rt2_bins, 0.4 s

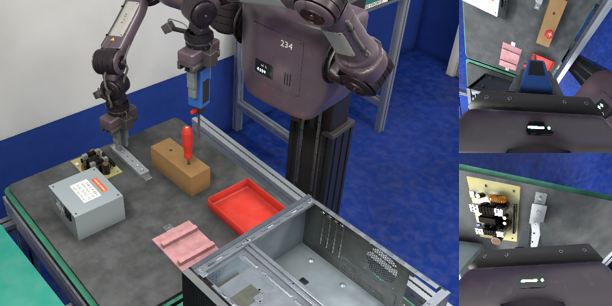R 345 -410 42, 0 0 -100, -99 -12 0, 17. L 319 -93 367, 2 1 -100, -99 -16 -2, 42. Base. Camera 1237 866 1183, -58 -54 -61, -69 72 2

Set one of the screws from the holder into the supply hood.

0 128 128 115 127 127 127 216 128 128 128 128 128 128 181 128 128 128
